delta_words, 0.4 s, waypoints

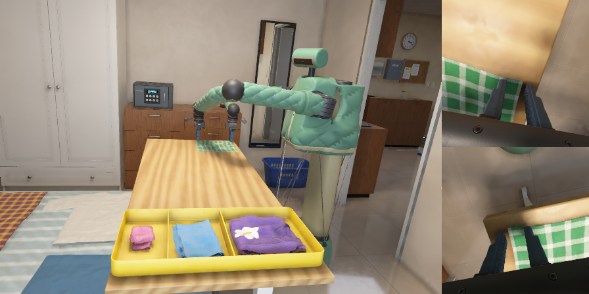R 106 524 2024, 0 100 0, 17 0 -99, 28. L -124 523 1995, 0 100 0, -17 0 99, 28. Base. Camera 546, 2 28 96, 100 -7 0

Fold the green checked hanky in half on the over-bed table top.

R down 6 near 1 tipaway 0 L down 8 B500500500
